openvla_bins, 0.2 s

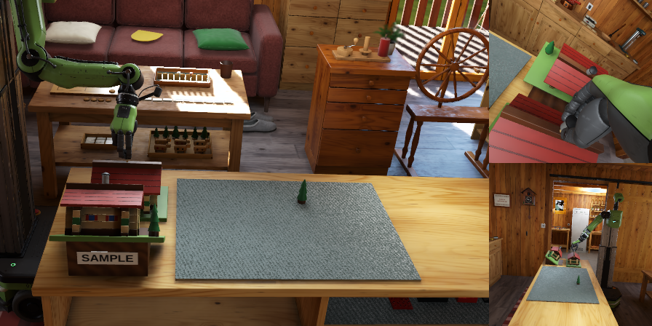R -341 -30 1758, -8 90 44, -8 43 -90, 10, tips 14 34 124, 24 58 125, 6 59 124, -10 43 55. Base. Camera 1036, 8 -87 -49

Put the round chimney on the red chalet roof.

128 131 130 129 128 127 0 128 128 128 128 128 128 128 128 128 128 128 128 128 128 128
